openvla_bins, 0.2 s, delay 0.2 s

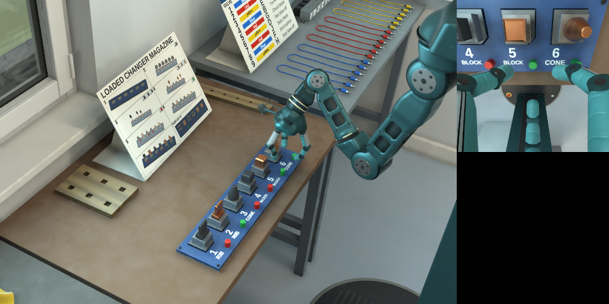R 168 -1 1855, -7 77 64, 86 -28 43, 58, tips 0 -37 153, 32 19 152, -32 18 152. Base. Camera 1264, 5 -77 -63

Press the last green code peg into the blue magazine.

136 112 110 131 107 154 138 128 128 128 128 128 128 128 128 128 128 128 128
